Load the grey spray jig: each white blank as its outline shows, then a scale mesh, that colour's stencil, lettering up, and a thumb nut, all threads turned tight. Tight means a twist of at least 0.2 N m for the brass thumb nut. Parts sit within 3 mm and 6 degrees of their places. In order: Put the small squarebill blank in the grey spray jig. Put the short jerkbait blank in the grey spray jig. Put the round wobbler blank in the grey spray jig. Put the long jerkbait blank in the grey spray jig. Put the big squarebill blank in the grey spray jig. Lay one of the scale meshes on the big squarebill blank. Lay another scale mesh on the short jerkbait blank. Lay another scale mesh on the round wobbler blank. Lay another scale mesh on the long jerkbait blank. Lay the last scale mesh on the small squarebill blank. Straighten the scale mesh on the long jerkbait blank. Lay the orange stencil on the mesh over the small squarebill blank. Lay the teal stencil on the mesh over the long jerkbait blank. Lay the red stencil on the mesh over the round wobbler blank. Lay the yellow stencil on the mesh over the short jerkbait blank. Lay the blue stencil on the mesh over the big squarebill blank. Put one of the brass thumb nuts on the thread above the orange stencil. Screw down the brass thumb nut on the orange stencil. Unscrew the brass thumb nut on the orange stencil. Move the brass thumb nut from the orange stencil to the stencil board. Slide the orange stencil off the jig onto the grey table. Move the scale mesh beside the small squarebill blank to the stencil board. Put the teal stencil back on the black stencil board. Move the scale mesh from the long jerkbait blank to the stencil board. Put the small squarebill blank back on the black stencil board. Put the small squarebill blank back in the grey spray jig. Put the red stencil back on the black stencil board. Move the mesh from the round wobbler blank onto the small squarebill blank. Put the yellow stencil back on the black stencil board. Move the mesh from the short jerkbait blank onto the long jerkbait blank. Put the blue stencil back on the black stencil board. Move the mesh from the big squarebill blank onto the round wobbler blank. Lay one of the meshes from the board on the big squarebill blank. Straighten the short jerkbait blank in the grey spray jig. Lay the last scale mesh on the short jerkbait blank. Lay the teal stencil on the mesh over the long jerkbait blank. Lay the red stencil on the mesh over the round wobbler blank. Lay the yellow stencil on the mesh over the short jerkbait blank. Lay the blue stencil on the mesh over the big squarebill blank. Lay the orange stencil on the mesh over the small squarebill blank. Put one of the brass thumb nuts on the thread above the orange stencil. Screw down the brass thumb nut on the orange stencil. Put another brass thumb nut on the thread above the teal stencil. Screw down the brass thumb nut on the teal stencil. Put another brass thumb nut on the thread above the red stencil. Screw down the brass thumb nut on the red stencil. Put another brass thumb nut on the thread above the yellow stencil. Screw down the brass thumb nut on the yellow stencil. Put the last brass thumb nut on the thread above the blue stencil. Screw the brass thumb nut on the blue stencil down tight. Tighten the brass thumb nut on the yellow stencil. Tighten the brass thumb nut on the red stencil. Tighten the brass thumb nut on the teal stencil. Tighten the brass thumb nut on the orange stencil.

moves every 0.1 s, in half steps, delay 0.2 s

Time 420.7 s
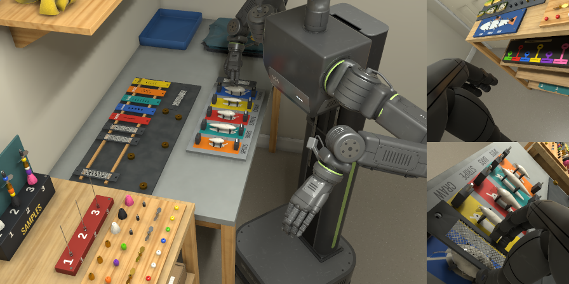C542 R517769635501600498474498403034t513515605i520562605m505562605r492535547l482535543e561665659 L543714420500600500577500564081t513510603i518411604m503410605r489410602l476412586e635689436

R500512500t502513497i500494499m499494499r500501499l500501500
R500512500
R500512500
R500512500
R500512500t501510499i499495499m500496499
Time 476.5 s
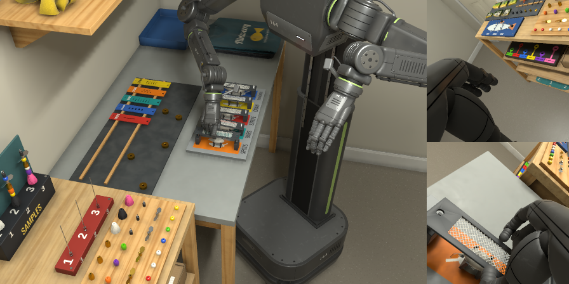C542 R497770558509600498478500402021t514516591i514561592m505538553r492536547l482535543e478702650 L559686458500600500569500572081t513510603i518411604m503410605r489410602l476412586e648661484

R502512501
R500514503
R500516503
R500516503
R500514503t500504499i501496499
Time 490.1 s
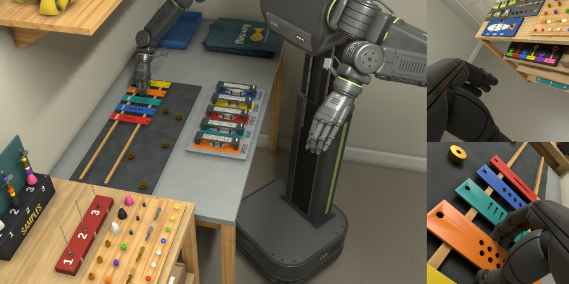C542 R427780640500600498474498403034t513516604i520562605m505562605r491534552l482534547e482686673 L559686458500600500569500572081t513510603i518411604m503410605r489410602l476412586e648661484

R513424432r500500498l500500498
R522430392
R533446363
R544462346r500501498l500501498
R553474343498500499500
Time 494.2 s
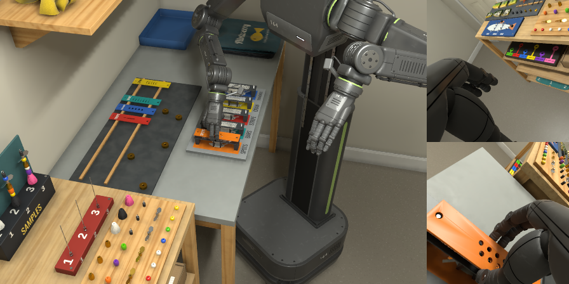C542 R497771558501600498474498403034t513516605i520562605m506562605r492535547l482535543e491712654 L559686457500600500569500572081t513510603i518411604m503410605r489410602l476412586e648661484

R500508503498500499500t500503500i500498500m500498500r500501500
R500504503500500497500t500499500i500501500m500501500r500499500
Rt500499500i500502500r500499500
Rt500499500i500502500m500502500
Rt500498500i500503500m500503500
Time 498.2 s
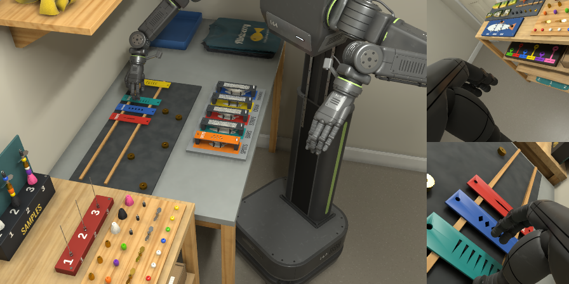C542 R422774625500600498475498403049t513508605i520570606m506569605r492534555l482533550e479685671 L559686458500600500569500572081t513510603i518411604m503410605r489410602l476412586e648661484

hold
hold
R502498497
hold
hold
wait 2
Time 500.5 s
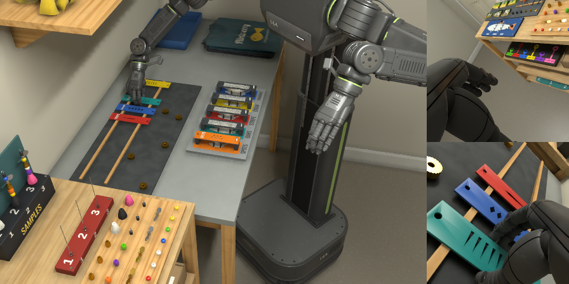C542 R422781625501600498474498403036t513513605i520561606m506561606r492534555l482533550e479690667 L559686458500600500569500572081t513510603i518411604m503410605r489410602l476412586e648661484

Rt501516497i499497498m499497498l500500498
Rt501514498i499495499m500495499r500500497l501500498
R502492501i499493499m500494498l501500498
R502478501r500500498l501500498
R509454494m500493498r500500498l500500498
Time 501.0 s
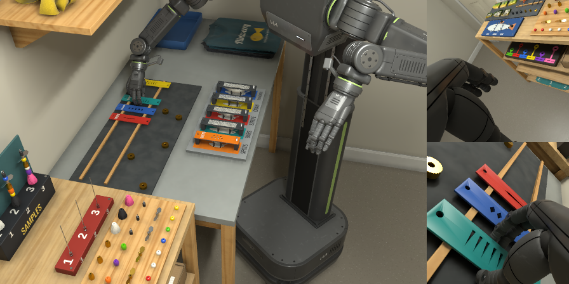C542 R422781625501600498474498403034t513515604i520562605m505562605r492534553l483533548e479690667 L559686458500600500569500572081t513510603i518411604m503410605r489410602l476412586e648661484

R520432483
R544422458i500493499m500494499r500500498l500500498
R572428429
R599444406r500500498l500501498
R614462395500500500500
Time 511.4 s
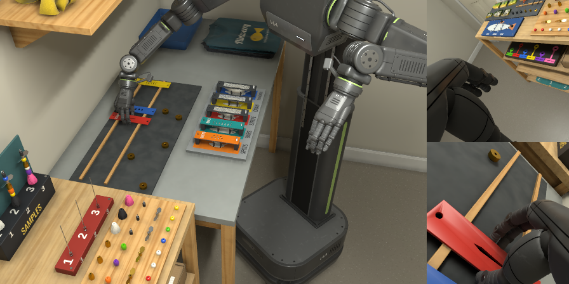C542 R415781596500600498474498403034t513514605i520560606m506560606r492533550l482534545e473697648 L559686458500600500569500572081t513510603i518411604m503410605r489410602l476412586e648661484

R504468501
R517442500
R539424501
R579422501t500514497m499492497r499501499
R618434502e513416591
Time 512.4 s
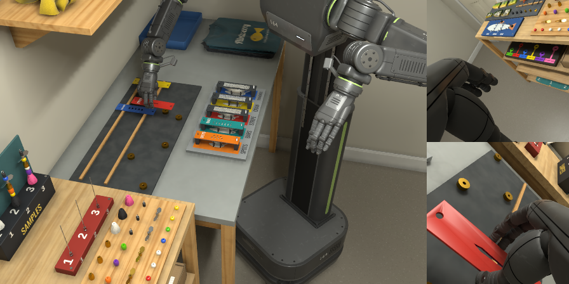C542 R445763597500600499475499403034t512514604i519560606m505559605r491535547l482535543e477675673 L559686458500600500569500572081t513510603i518411604m503410605r489410602l476412586e648661484

R671496497498496499500
R668498497
R664496496
R658496497t500514498i500495499r500501500
R650496498
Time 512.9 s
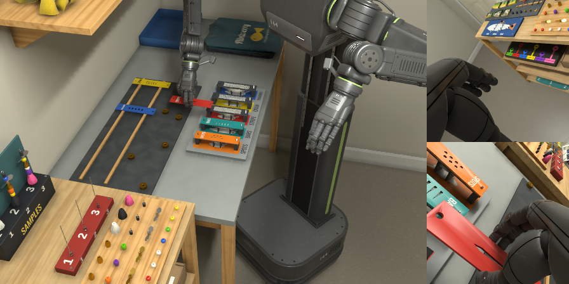C542 R481763596500600499477499403034t512514604i519560606m505559605r491535547l482535543e484676680 L559686458500600500569500572081t513510603i518411604m503410605r489410602l476412586e648661484

R626504498
R597512499498500499500
R559520501
R529526501
R509520502
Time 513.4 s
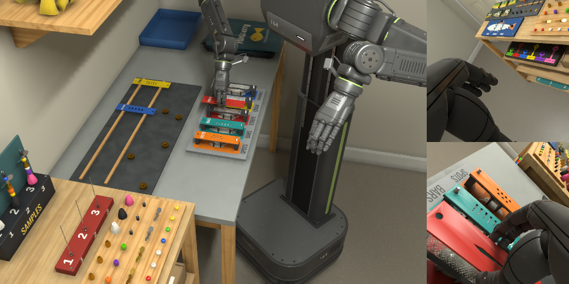C542 R506764596501600498476499403034t512514604i520560606m505559605r491536547l482535543e491684682 L559686458500600500569500572081t513510603i518411604m503410605r489410602l476412586e648661484

R502512501
hold
hold
R502500501
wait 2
R500504503
R500508503
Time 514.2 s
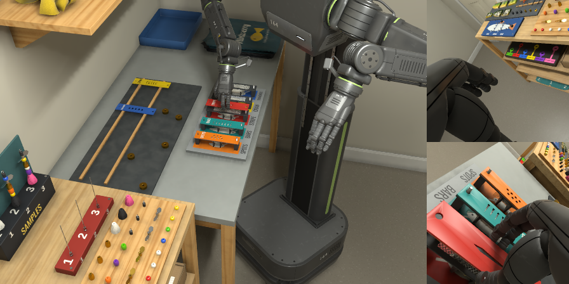C542 R507767596501600498476499403034t512514604i520560606m505559605r491536547l482535543e492686682 L559686458500600500569500572081t513510603i518411604m503410605r489410602l476412586e648661484

R500510500499500502500
R500510500
R502512501
R502514501
R502514501
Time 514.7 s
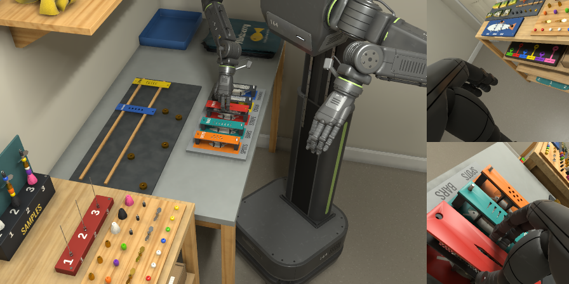C542 R507769596500600498476498403034t512514604i520560606m505559605r491536547l482535543e493688682 L559686458500600500569500572081t513510603i518411604m503410605r489410602l476412586e648661484

R499514502
R500514503
R502512501498500499500t500507499i500497499m500496499
R500508500500500497500t499500500i500499500m500499500
R500502500t500499500i500501500m500501500
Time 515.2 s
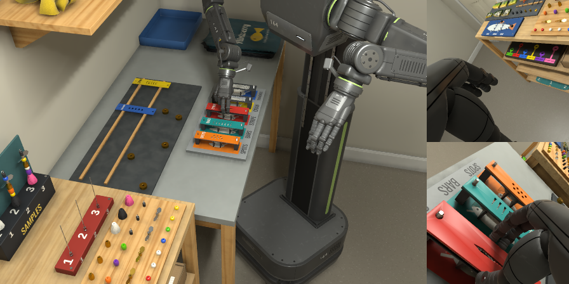C542 R507772596501600498477498403034t512513604i520560606m505559605r491536547l482535543e494689681 L559686458500600500569500572081t513510603i518411604m503410605r489410602l476412586e648661484

Rt500499500i500502500m500502500
Rt500499500i500503500m500503500
Rt500498500i500503500m500503500
Rt500494500i500509500m500508500r500500502l500499503
Rt501496500i500507500r500499503
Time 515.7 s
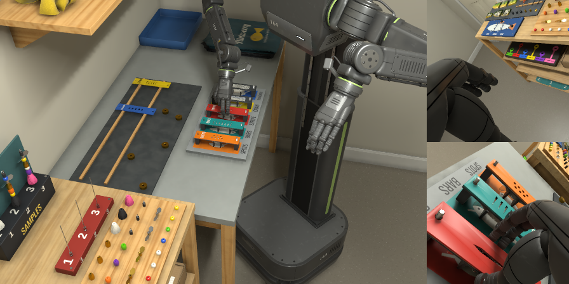C542 R507773596502600498477498403039t512511605i520563606m505563606r491536547l482535543e494690681 L559686458500600500569500572081t513510603i518411604m503410605r489410602l476412586e648661484

Rt501499500r500498506l500499505
R500498503
R500486503r500500503
R499470502t500501500r500500502l500500501
R480458500r500500502l500500501
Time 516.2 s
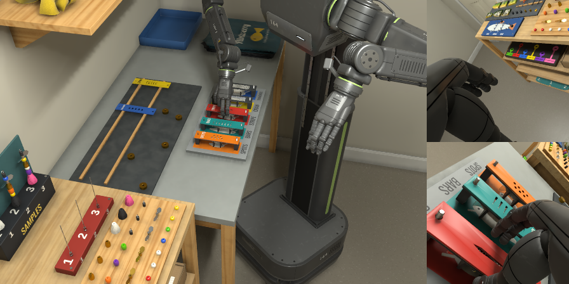C542 R507772596502600498477498403049t513508605i520570606m505570606r491534553l482534548e494689681 L559686458500600500569500572081t513510603i518411604m503410605r489410602l476412586e648661484

R454454501
R413462500
R377472502l501500501
R352486505
R342492513
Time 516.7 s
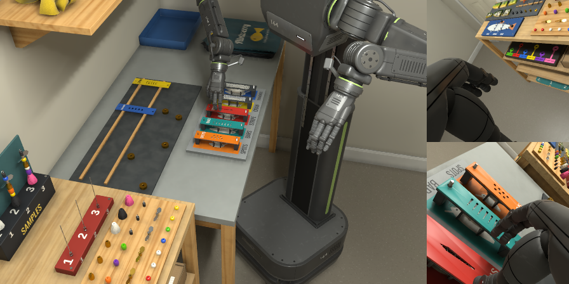C542 R495764596502600498477499403049t513509605i520570606m505570606r492534555l482534549e487680681 L559686458500600500569500572081t513510603i518411604m503410605r489410602l476412586e648661484

R342496526l500499501
R348496538
R368496547
R389496553
R406496557500504503500
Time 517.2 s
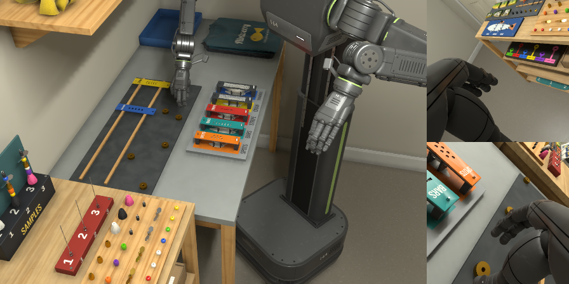C542 R463764601502600498477499403049t513509605i520570606m505570606r492534555l482533550e480671678 L559686458500600500569500572081t513510603i518411604m503410605r489410602l476412586e648661484

R414498573
R416500597
R420500620499500502500
R427498637496500502500
R435502646
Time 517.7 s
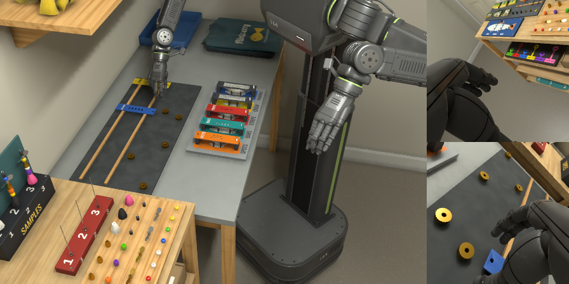C542 R443764619502600499475500403049t513509605i520570606m505570606r492534555l482533550e481667680 L559686458500600500569500572081t513510603i518411604m503410605r489410602l476412586e648661484

R446508651
R457520640
R468534618500502503500
R481544583e509560492
R493548547e513564489
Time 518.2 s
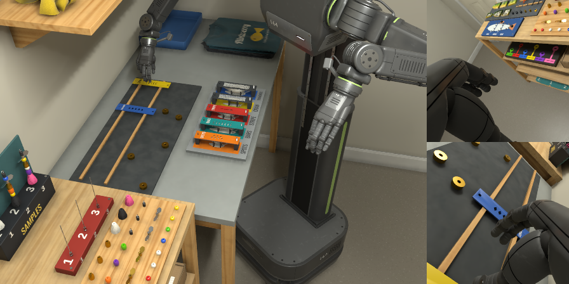C542 R431767649501600497475497403049t513509605i520570606m505570606r492534555l482533550e483670681 L559686458500600500569500572081t513510603i518411604m503410605r489410602l476412586e648661484

R500540520e512550491
hold
R503510502
hold
hold
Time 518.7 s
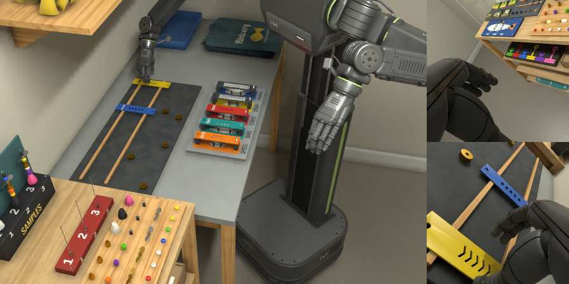C542 R429774655500600497474498403049t513509605i520570606m505570606r492534555l482533550e484679679 L559686458500600500569500572081t513510603i518411604m503410605r489410602l476412586e648661484

hold
R506502499
R508506499502500501500
R508508499
R506508499e507512500
R504514498
R503522500
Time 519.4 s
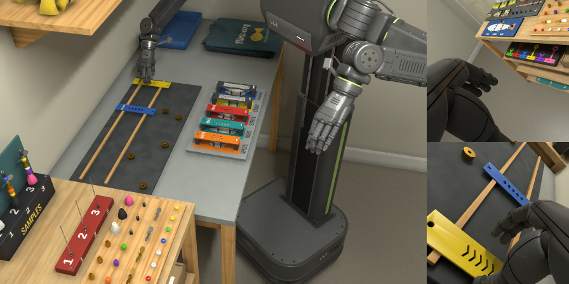C542 R430775654500600498474498403049t513509605i520570606m505570606r492534555l482533550e485680679 L559686458500600500569500572081t513510603i518411604m503410605r489410602l476412586e648661484

R502524501
R502522501
R501516498e508524493
Rt500503500i500498500m500497500e510520497
R503504500t500505500i500496500m500494500
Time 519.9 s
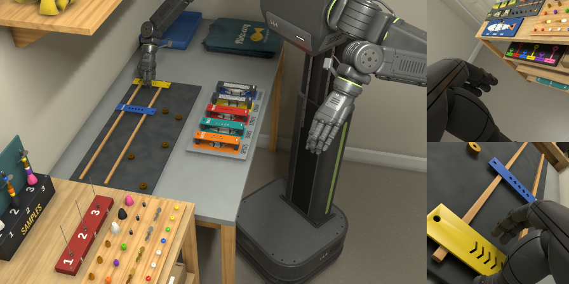C542 R430780654500600498474498403049t513509605i520570606m505570606r492534555l482533550e486685677 L559686458500600500569500572081t513510603i518411604m503410605r489410602l476412586e648661484

R500500503500500500500i500496500
R502500501t500504500i500495500m500494500
R502500501498500499500t500504500i500495500m500494500
Rt500504500i500494500m500494500
Rt500499500i500494500m500499500
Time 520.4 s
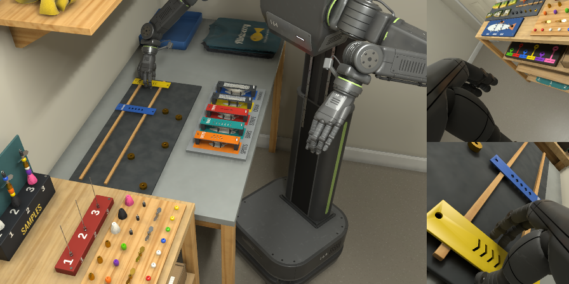C542 R430781654500600498474498403038t513513605i520565606m505563606r492534555l482533550e487687677 L559686458500600500569500572081t513510603i518411604m503410605r489410602l476412586e648661484

Rt500501500i500498500m500498499
Rt500506499i499498499m500496498l500500499
Rt501512498i499497499m500494498r500500498l501500498
Rt501515497i499495498m500494498
R502492501i500494499r500500497l501500498
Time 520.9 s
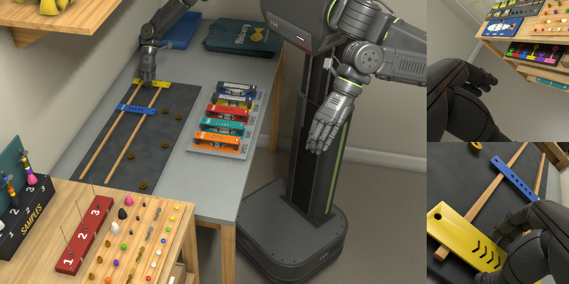C542 R430781654501600498474498403035t513513605i520561605m505560605r492534555l482533550e487688677 L559686458500600500569500572081t513510603i518411604m503410605r489410602l476412586e648661484

R503478500t500513498m500493498l501500498e507484515
R510456497r500500498e512460531
R523432492r500500498l500500498e517428547
R535428486e513412547
R543444479r500500498l500500498e505418534
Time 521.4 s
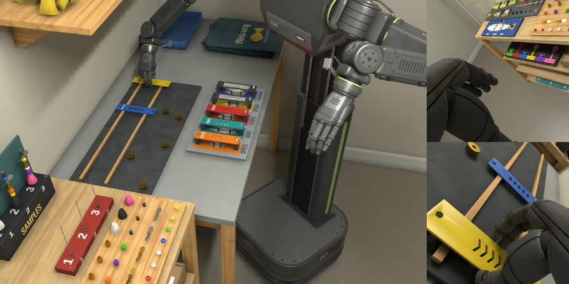C542 R431777654500600498474498403034t513514604i520561605m505560605r492534552l483533547e489682681 L559686458500600500569500572081t513510603i518411604m503410605r489410602l476412586e648661484

R545466476e499432519
R544478478r500500498l500501498e493442510
R544482478e496452509
R547484477e517476517
R560484472e552502533
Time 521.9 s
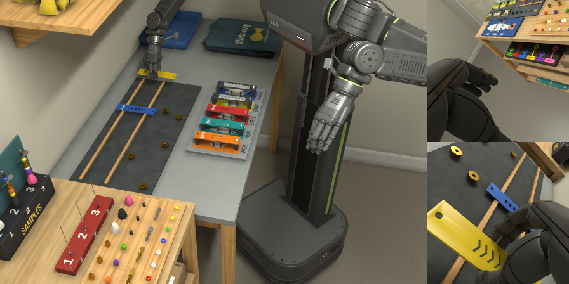C542 R439767650500600498474498403034t513514604i520561605m505560605r492534549l482533544e488666686 L559686458500600500569500572081t513510603i518411604m503410605r489410602l476412586e648661484

R589482464t501513498r500501499l500501499e604532551
R613480454500500500500e636548555
R631484443e648556545
R636490436e641558527
R638494430500500503500r500501499e637554513
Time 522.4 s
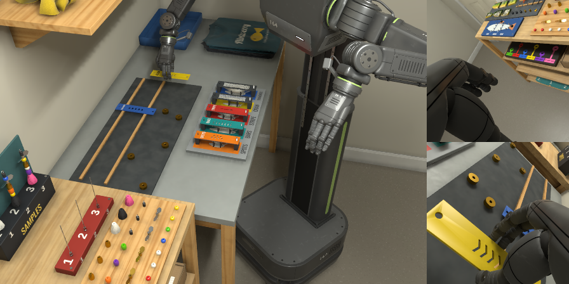C542 R457764642501600498475498403034t513514604i520561605m505560605r492534548l482535543e509672696 L559686458500600500569500572081t513510603i518411604m503410605r489410602l476412586e648661484

R639498429e630550501
R642500428e629548490
R642500428e631546480
R640498431e635542468
R629500436e635538455
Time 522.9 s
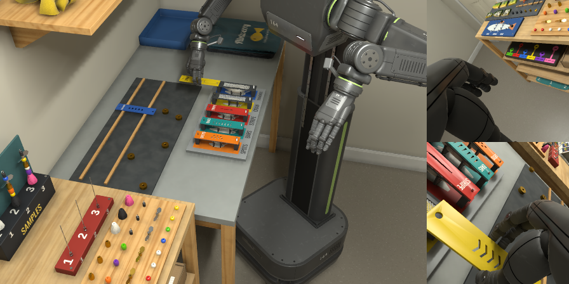C542 R487763627500600498475498403034t513514604i520561605m505560605r492535547l482535543e538682696 L559686458500600500569500572081t513510603i518411604m503410605r489410602l476412586e648661484

R605506448e612530456
R576516461e577522462
R543524479
R519526491
R506520499
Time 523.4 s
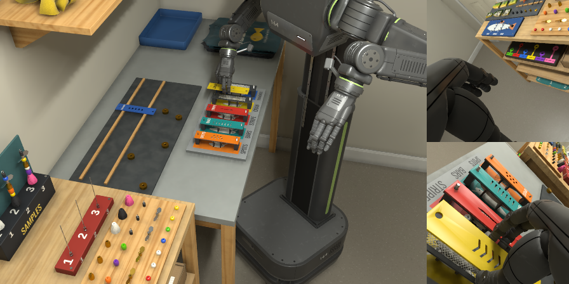C542 R511765616500600498475498403034t513514604i520561605m505560605r492535547l482535543e559689688 L560686458500600500569500572081t513510603i518411604m503410605r489410602l476412586e648661484

hold
hold
hold
hold
hold
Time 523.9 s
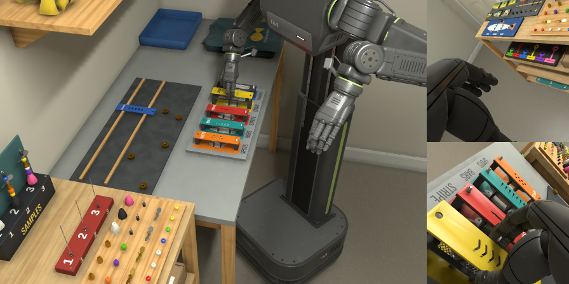C542 R513768615500600498475498403034t513514604i520561605m505560605r492535547l482535543e560690688 L559686458500600500569500572081t513510603i518411604m503410605r489410602l476412586e648661484

R497500500
R496502502
R496502502
hold
hold
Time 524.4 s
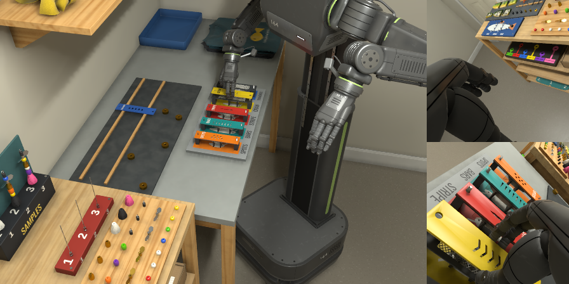C542 R512768615500600498475498403034t513514604i520561605m505560605r492535547l482535543e559690688 L559686458500600500569500572081t513510603i518411604m503410605r489410602l476412586e648661484

hold
R499502502501498498500
R499506502
R499508502
R499510502
R500510500
R500512500
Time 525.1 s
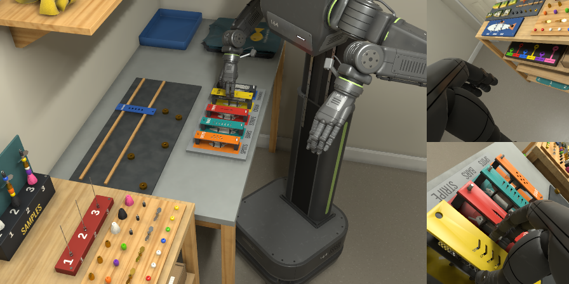C542 R512769616501600498476499403034t513514604i520561605m505560605r492535547l482535543e558691688 L559686458500600500569500572081t513510603i518411604m503410605r489410602l476412586e648661484

R499512502
R499512502
R499512502
R500512500t501510499i499495499m500495499r500501500
Rt500503500i500498500m500498500
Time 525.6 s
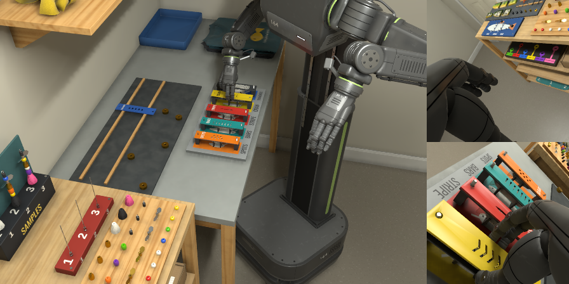C542 R512771616501600498476499403034t513514604i520561605m505560605r492535547l482535543e557692687 L559686458500600500569500572081t513510603i518411604m503410605r489410602l476412586e648661484

R500504500500500497500t500499500i500501500m500501500r500499500
Rt500499500i500502500r500499500
R499500502t500499500i500502500m500502500
Rt500498500i500503500m500503500
Rt500495500i500507500m500507500r500500501l500500501
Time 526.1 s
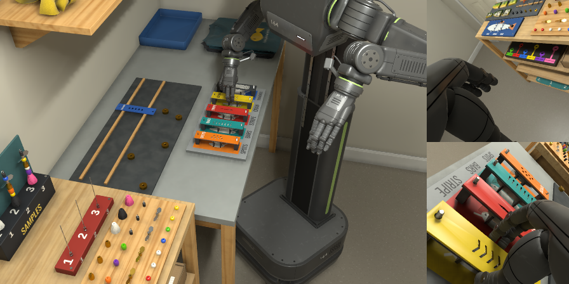C542 R512773615502600498476499403037t513512605i520562605m505562606r492535547l482535543e557692687 L559686458500600500569500572081t513510603i518411604m503410605r489410602l476412586e648661484

Ri500507500m500507500r500499503l501498502
Rt500498500r499501504l500499504
Rr500499505l500499503
R499492502
R499478502r500500502l500500501
